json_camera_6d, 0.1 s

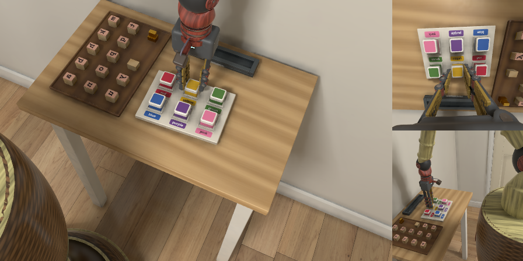R -7 -120 983, -4 50 87, -94 -31 14, 32. Base. Camera 849, 4 -50 -87
{"arm": {"position": [-0.007, -0.120, 0.983], "rotation": [-0.337, 0.809, -0.483, -0.941, -0.310, 0.137], "gripper": 0.032}, "base": [0.000, 0.000, 0.000]}

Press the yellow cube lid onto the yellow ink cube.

{"arm": {"position": [-0.007, -0.119, 0.985], "rotation": [-0.337, 0.809, -0.482, -0.941, -0.310, 0.137], "gripper": 0.020}, "base": [0.000, 0.000, 0.000]}
